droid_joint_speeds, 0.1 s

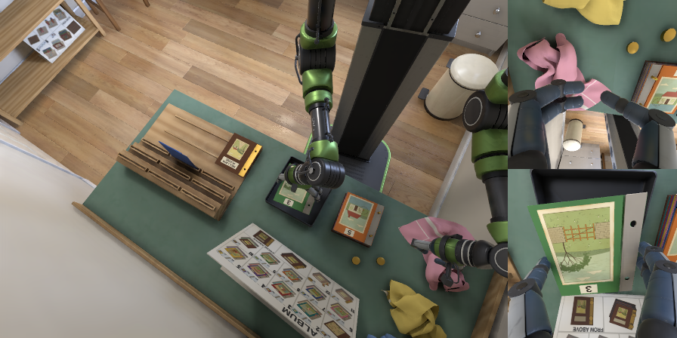R joints -22 -3 93 -36 -105 -70, 409 -155 93, -1 2 -100, 6 100 2, 124, tips 0 -70 146, 12 71 146, -12 71 146. L joints 15 6 87 39 -105 76, 480 259 121, 0 0 -100, -8 -100 0, 21, tips 0 19 129, 12 -19 131, -12 -19 130. Torso joints 795. Base. Camera 677 -95 1011, -29 -23 -93, -36 92 -12

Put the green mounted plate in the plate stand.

[0.43, -0.18, 0.16, -0.08, 0.18, -0.26, 0.13, 0.000, 0.000, 0.000, 0.000, 0.000, 0.000, 0.000, 0.000, 0.000, 0.00, 0.00, 0.00, 0.00, 0.00, 0.00, 0.84, 0.000, 0.000, 0.000, 0.000, 0.000, 0.000, 0.000, 0.000, 0.000, 0.000, 0.000, 0.000, 0.00]
